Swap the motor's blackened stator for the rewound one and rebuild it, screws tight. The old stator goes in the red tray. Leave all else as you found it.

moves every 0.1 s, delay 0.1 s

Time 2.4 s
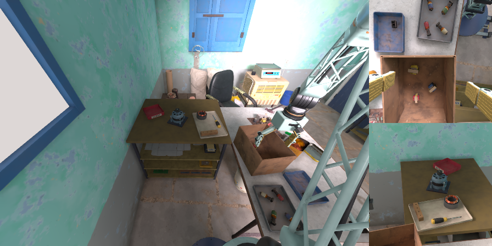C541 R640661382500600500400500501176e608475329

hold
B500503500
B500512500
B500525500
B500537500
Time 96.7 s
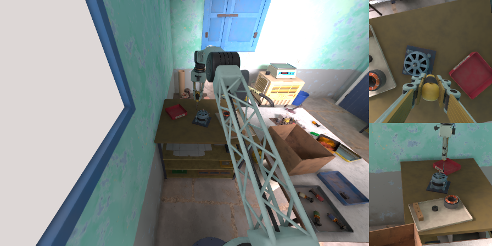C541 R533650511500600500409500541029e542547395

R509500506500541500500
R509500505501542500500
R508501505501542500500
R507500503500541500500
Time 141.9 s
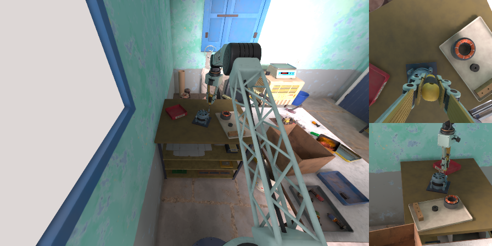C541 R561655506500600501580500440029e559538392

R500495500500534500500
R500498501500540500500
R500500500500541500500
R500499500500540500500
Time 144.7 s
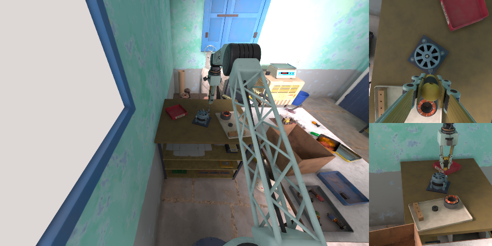C541 R561653506500600500505500600029e559539392

R500501500500538500500
R500503499500530500500
R500505500501520500500
R500504500500509500500
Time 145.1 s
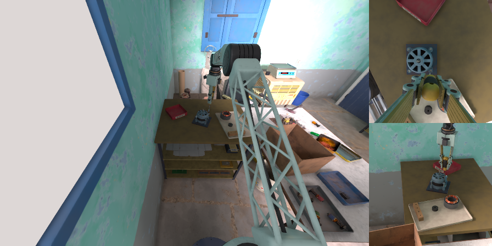C541 R561654506500600500556500583029e559539392

hold
R500502500500500500500
hold
hold
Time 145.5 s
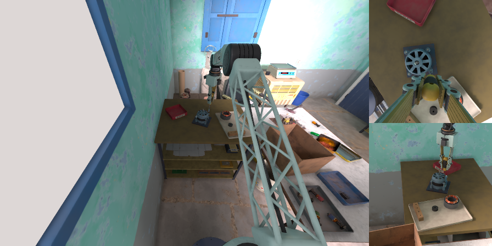C541 R561655506500600500562500578029e559538392

hold
R500501500500483500500
R500501500500466500500
R500502500499459500500
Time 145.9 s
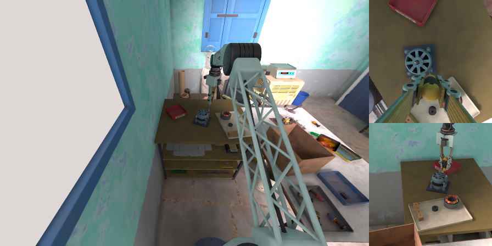C541 R561655506500600501555500584029e559538392

R500502500500459500500
R500501500500459500500
R500501500500459500500
R500501501499459500500
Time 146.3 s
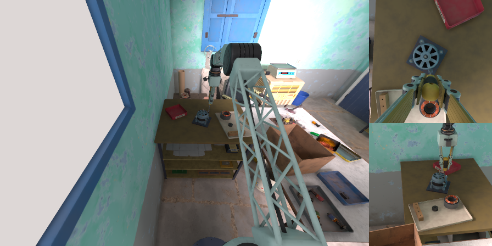C541 R562655506500600501497499600029e559538392

R500502500500459500500
R499502500500459500500
R499501500500459500500
R500501500499460500500
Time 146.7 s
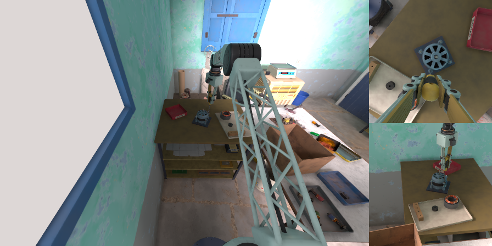C541 R561655506500600500440499580029e559538392

R500501500500460500500
R500501499500459500500
R500501500500459500500
R500501501499460500500
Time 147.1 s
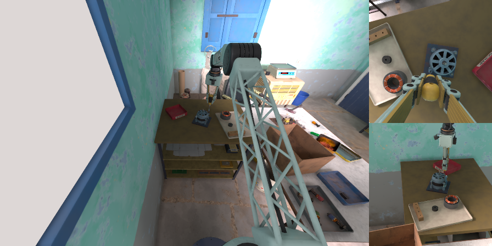C541 R561655506500600501405500531029e559538392

R500501500500460500500
R499501500500459500500
R499501500500459500500
R500501500500460500500
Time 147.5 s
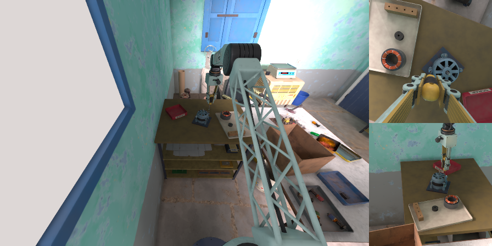C541 R561655506500600500404500471029e559538392

R500501500500460500500
R500501500500459500500
R500502501500459500500
R500502500500460500500
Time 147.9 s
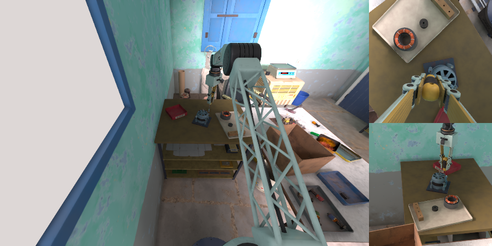C541 R561655506500600500438500422029e559538392

R500501500500460500500
R500501500500459500500
R500501500500459500500
R500501500500460500500
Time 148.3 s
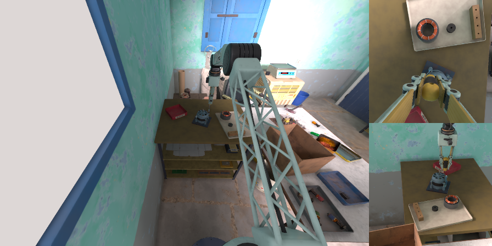C541 R561654506500600500494500400029e559538392

R500502500500460500500
R500502500500459500500
R500501500500459500500
R500501500500464500500
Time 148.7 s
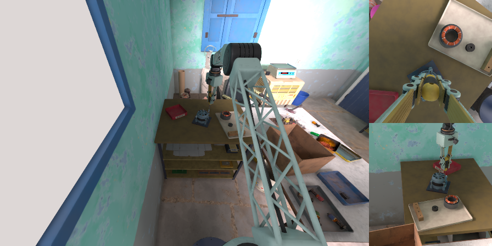C541 R561654506500600501552501415029e559538392

R500501500500475500500
R500501500500488500500
R500498500499500500500
R500496500500511500500
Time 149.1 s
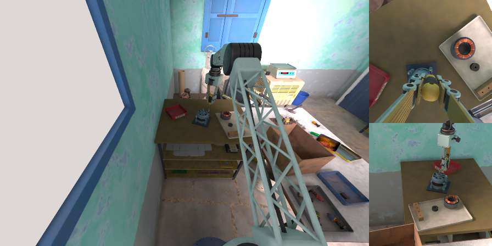C541 R561654506500600500580500441029e559538392

R499495500500525500500
R500496500500536500500
R500498500500540500500
R500499500500541500500
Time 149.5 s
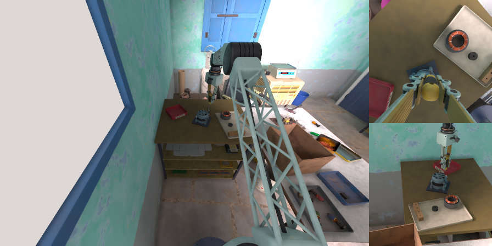C541 R561653506500600500557500418029e559537391

R500499500500541500500
R500501500500541500500
R500500500500540500500
R500500500500540500500
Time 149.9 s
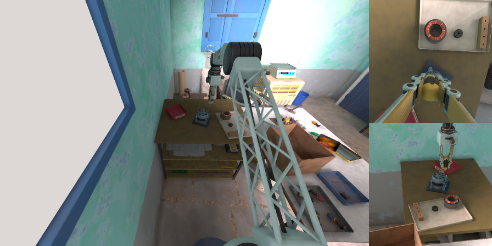C541 R561653506500600500499500400029e558537391

R500500500500541500500
R500500500500541500500
R500499501500540500500
R500500501500540500500
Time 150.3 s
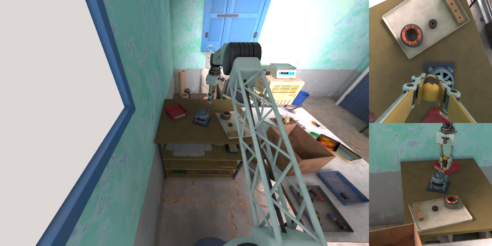C541 R561653506500600500441501419029e558538392

R500500500500541501500
R500500499500541501500
R500499499500541500500
R500500500500541500500
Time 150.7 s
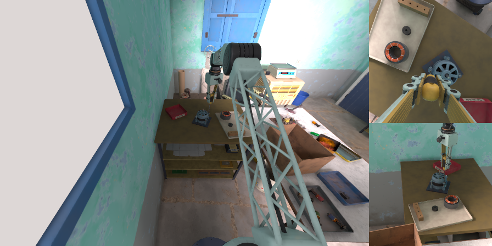C541 R561653506500600500406500467029e559538392

R500500500500541500500
R500500500500541500500
R500500500500541500500
R500500500500540500500
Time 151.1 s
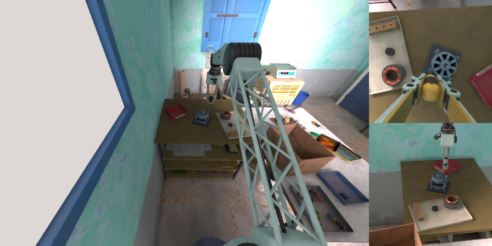C541 R561653506500600500404500528029e559538392

R500500500500540500500
R500500500500541500500
R500500500500541500500
R500500500500541500500
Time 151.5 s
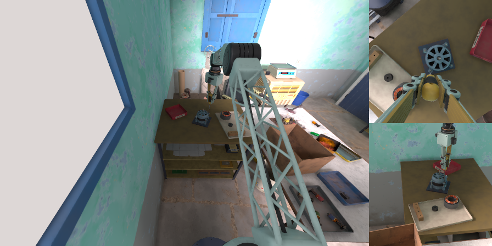C541 R561653506500600500437500578029e558538392

R500500500500541500500
R500500500500540500500
R500500500500540500500
R500500500500541501500
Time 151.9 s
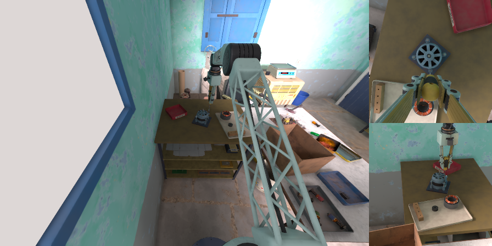C541 R561653506500600500493500600029e558539392

R500500500500541501500
R500501500500536500500
R500504500500527500500
R500505500500516500500
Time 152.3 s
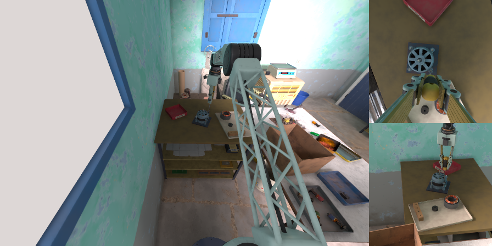C541 R561653506499600500550500587029e559539392

R500503500500507500500
hold
hold
hold
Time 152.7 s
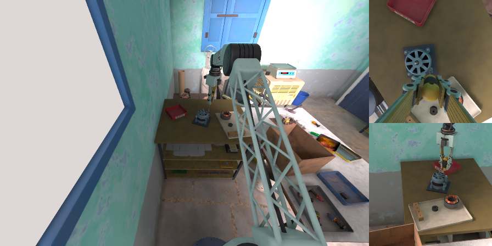C541 R561654506500600500563500578029e559539392

R500502500500483500500
R500502500500466500500
R500502500500459500500
R500502500500458500500
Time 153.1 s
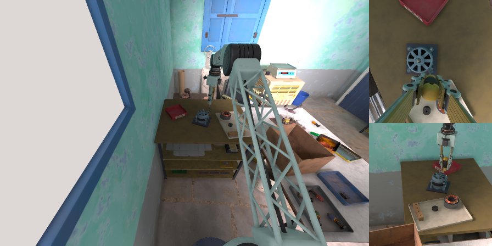C541 R561654506500600500542500591029e559539392

R500502500500458500500
R500502500500458500500
R500502500500459500500
R500502500500459500500
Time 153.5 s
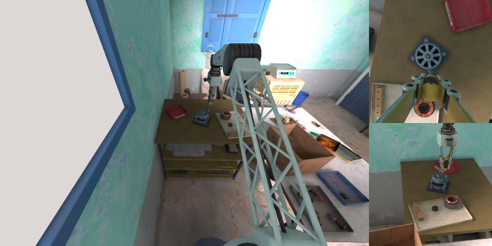C541 R561654506500600500482500598029e559538392

R500502500500458500500
R500502501500458500500
R500502500500459500500
R499502500500459500500
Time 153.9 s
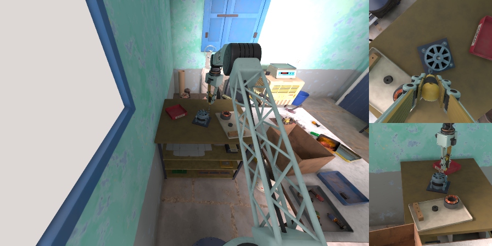C541 R562654506500600500429500571029e559538392

R499501500500458499500
R500501501500458500500
R500502500499459500500
R500502500500459500500
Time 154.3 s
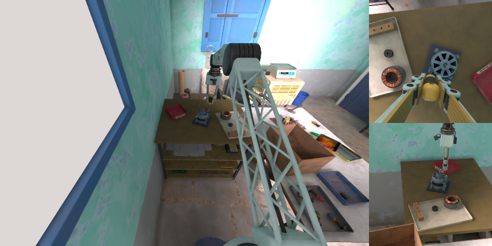C541 R561654506500600500402500517029e559538392

R499502500500459500500
R500502500500458500500
R500502500500458500500
R500501500500459500500
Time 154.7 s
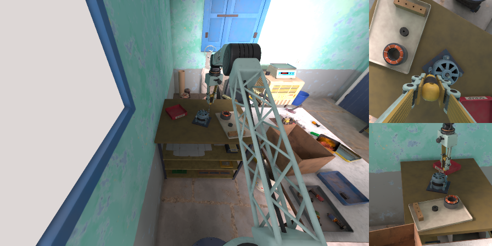C541 R561654506500600500409500458029e559539392

R500501500500459500500
R500502501500459500500
R500502500500459500500
R499502500500459500500
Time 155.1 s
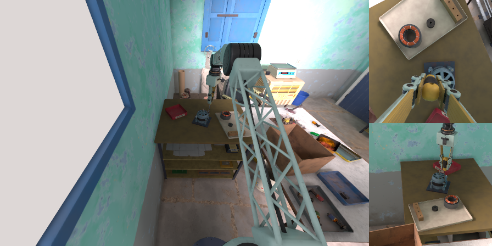C541 R561654506500600500450500413029e559538392

R499501500500459500500
R500501500500459500500
R500502500500460500500
R500502500500460500500
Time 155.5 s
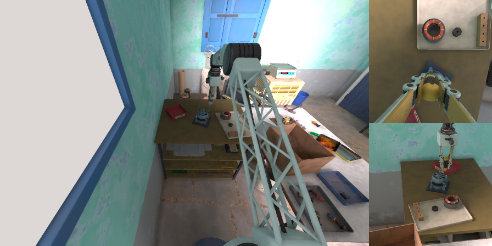C541 R561654506500600500509500400029e558538392

R500502500500460500500
R500502500499459500500
R500501500500463500500
R500501500500475500500
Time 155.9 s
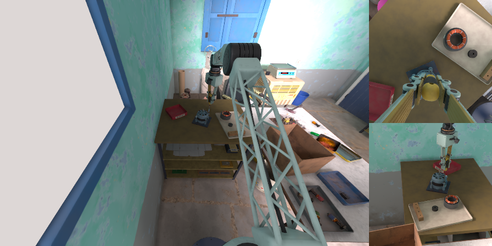C541 R561654506500600500564500423029e558538392

R500501500500488500500
R500498500500500500500
R500496500500511500500
R500495500500525500500
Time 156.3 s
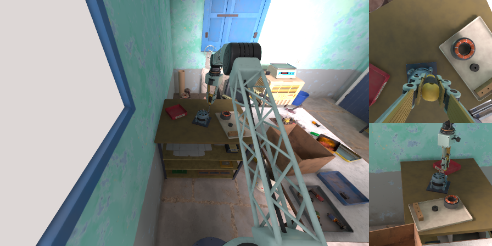C541 R561654506500600501580500440029e558538392

R500497500500536500500
R500498500500541500500
R500500500500541500500
R500500500500540500500
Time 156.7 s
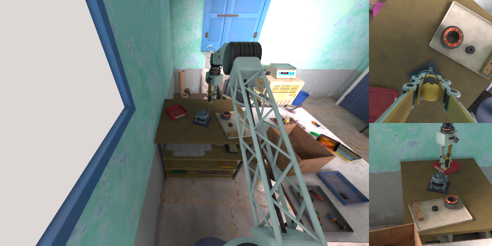C541 R561653506500600501543500410029e558537391

R500501501500541501500
R500500500500541501500
R500500500500541500500
R500500500500539500500
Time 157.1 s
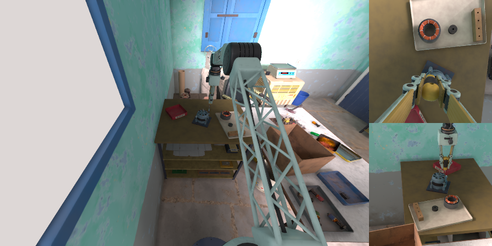C541 R561653506500600500483500401029e559538392

R500503500500531500500
R500506500500522500500
R500504500500511500500
hold
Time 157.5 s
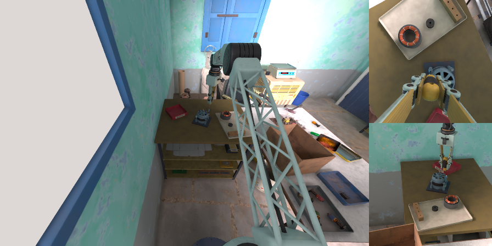C541 R561654506500600500440500420029e559538392

R500502500500500500500
hold
R500502500500497500500
R500502500500483500500
R500502500500467500500
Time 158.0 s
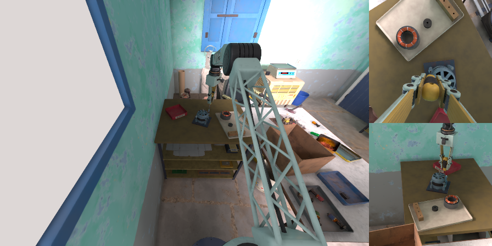C541 R561654506500600500439500421029e558538392

R500502500500459500500
R500502500500457500500
R500502500500457500500
R500501500500457500500
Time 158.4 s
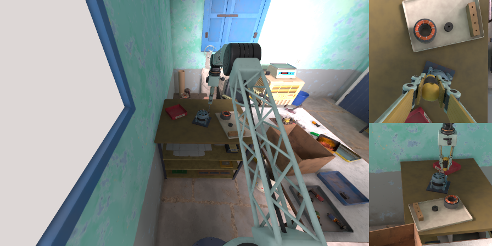C541 R561654506500600500488500401029e559538392

R500501500500457500500
R500501500500458500500
R500501500500459500500
R500501500500459500500
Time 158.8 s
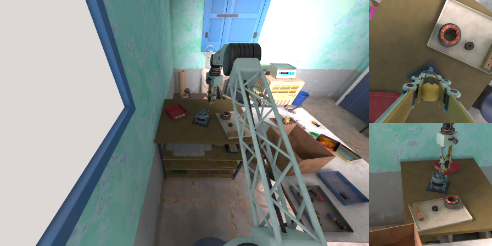C541 R561654506500600500549500413029e559538392

R500501500500468500500
R500501500500485500500
hold
R500501500500500500500
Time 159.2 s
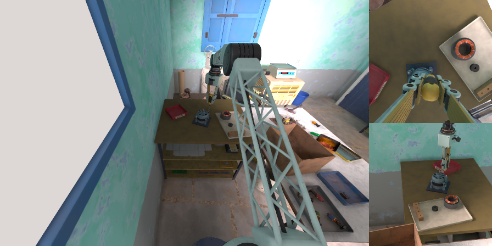C541 R561654506500600500581500442029e559538392

hold
hold
R500501500500504500500
R500499500500508500500
R500492500
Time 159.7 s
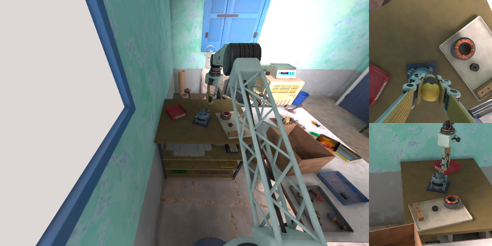C541 R561654506500600500580500439029e559538392

R501484499500503500500
R505479492500506500500
R511481484500511500500
R521487471499518500500
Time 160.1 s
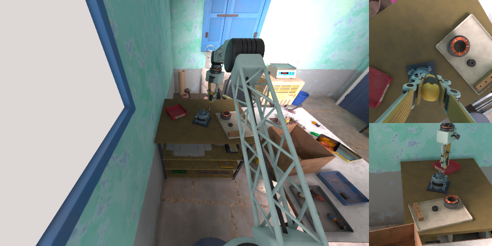C541 R563648504500600501574500432029e559534390

R528494461499524501500
R531500457499527501500
R531500456499527501500
R531502457498527500500
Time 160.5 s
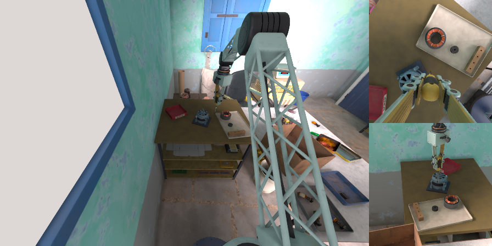C541 R574646488499600502545502411029e565516380

R531504457499528500500
R530507458500528501500
R530509458501528502500
R530511459501528502500
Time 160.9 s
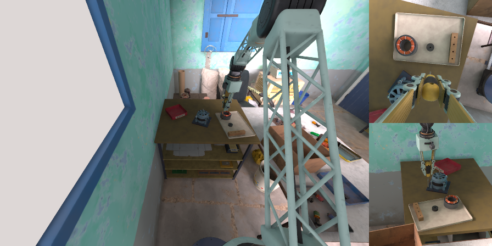C541 R587649469499600505505505400029e573502369

R530513459502529502500
R529514459502528502500
R527513462502526502500
R520515472501519502500
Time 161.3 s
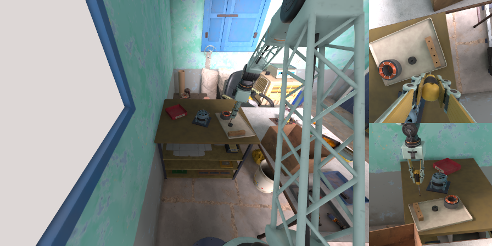C541 R600655452498599511463509408029e581492359

R512516483500512501500
R505517493
R501515498
R500509501
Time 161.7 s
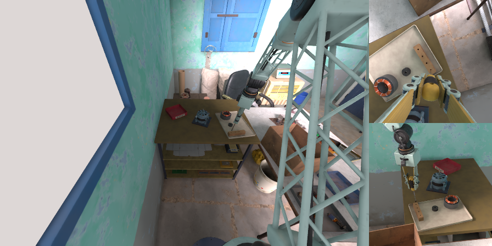C541 R605661445498599512449509415029e586491357

R500503501
hold
hold
R500503500
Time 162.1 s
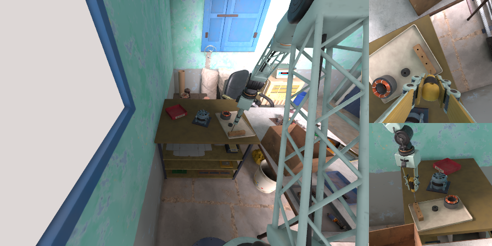C541 R605663445498599512449509414029e586492358

R501505500500501500500
R501507500
R500506500
R499505501
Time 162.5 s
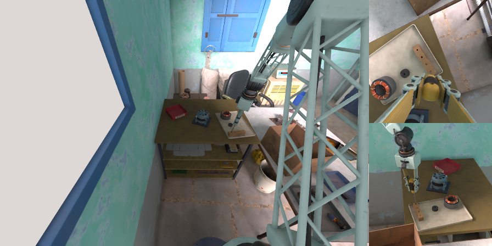C541 R605665445498599512448509415029e586493359

R499504502
R500504502
R500504503499500500500
hold
